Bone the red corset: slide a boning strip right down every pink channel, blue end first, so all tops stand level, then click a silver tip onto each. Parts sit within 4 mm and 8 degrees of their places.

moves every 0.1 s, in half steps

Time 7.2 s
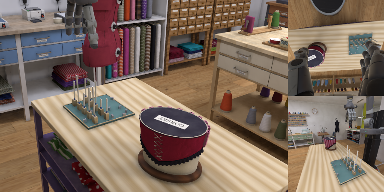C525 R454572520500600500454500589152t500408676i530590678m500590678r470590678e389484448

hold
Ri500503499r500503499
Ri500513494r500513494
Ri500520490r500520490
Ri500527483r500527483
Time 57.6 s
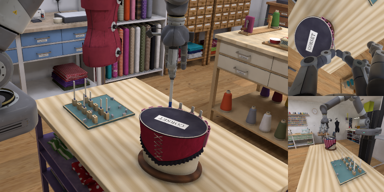C525 R531607529501600498520502598000t500488675i530594676m500507677r470595676e445503495

R499572493
R499584490
R499584490
R497570491
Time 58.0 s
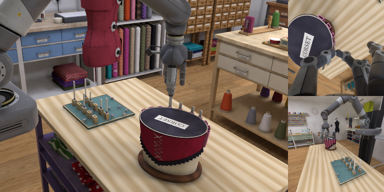C525 R531624527501600498520502598000t500488675i530594676m500507677r470595676e450507497

R499554493
R500534494
R500520497
R499508499
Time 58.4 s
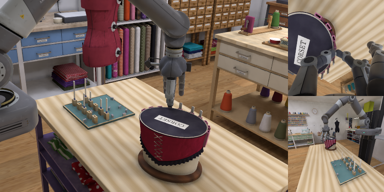C525 R531633526501600498520502598000t500488675i530594676m500507677r470595676e452510498

hold
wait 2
Rt500511495m500482491
R500500500t500499500m500499500
R500498500t500499500m500501500
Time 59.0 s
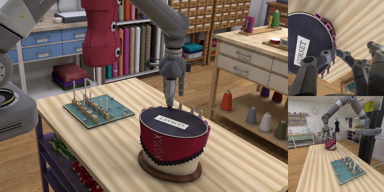C525 R531633525501600498520502598000t500486675i530594676m500508678r470595676e452510498

R501496501t500498500m500502500
R500486503t500497500m500503500
R497474506t500492500i500509496m500510500r500509496
R484464518500502500500t500483500i500519490m500518500r500517491
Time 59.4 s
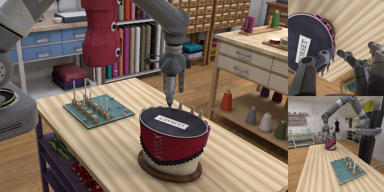C525 R530629526502600498520502598011t500481675i530599674m500515678r470600674e451509498

R468460536500506500500t500487500i500523486m500515500r500521487
R447476555500512500500t500492500i500518487r500518487e457484521
R428496567501518501500i500511491r500512491e455488528
R421510571501520501500i500507494r500508493
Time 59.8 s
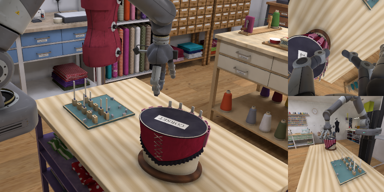C525 R518625539501600499531501595033t500470676i530621660m500527678r470621660e443505501

R425512570503518500500
R424512571503516500500i500503498r500502498
R421512571503516500500r500503497
R421512571501514499500r500503497
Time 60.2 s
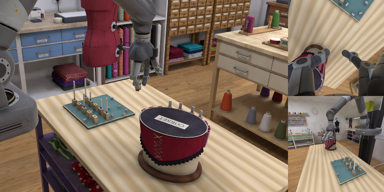C525 R501628555502600500543499590034t500470676i530625657m500527678r470620661e434504507

R425514570501514499500r500505496
R424514571503516500500r500505496
R423514569503516500500
R423512569503514500500r500503497
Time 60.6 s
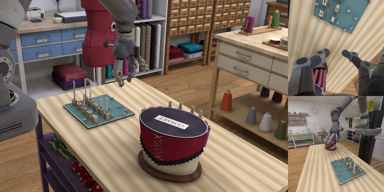C525 R484631571503600501553497584034t500470676i530625657m500527678r470623658e426504513

R423512569503514500500e459510535
R424514571503514500500
R424514571503514500500
R424512571503516500500
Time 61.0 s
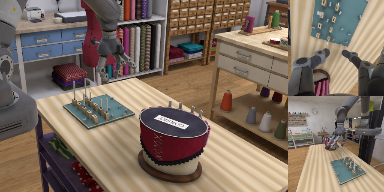C525 R468634587503600503563496578034t500470676i530625657m500527678r470624657e417507521

R425512570501516499500
R423514569501514499500
R423514569503516500500
R425514570504518499500
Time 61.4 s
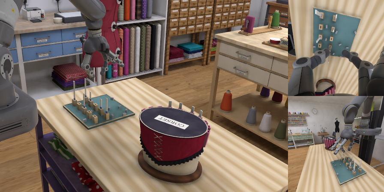C525 R451637603504600503572495569034t500470676i530625657m500527678r470624657e408512528

R427516568503518497500
R428520564501516499500
R437524556503512500500
R462524535503506500500
